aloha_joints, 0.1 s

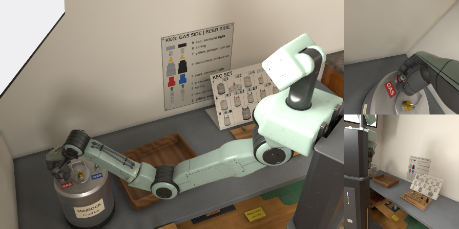R joints -33 51 76 -17 -93 23, 732 380 1023, 0 0 -100, 100 8 0, 16, tips 19 38 148, 31 74 150, 7 72 149, -14 50 69. Torso joints 590. Base. Camera -234 819 2115, 51 -58 -64, -76 -64 -3
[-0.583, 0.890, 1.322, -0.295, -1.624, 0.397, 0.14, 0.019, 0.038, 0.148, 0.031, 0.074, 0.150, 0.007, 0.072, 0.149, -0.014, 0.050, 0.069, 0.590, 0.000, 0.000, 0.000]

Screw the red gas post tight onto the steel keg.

[-0.589, 0.894, 1.313, -0.313, -1.627, 0.422, 0.01, 0.022, 0.063, 0.139, 0.029, 0.060, 0.145, 0.007, 0.060, 0.144, -0.014, 0.052, 0.067, 0.590, 0.000, 0.000, 0.000]
